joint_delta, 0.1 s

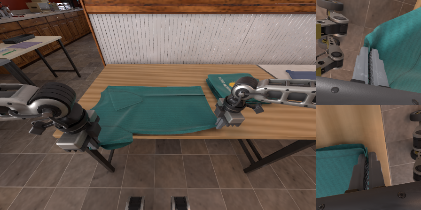R joints 97 60 -115 110 -94 71 -41, 405 -278 840, 0 0 -100, -100 -1 0, 4. L joints 102 65 -112 139 -94 79 -16, 290 217 892, 0 0 -100, 100 0 0, 4. Torso joints 380. Base. Head 0 45. Camera 121 0 1256, 71 0 -71, 0 -100 0

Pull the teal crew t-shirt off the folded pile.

R502493504487512507491502 L514495516484529513486503 B500500500
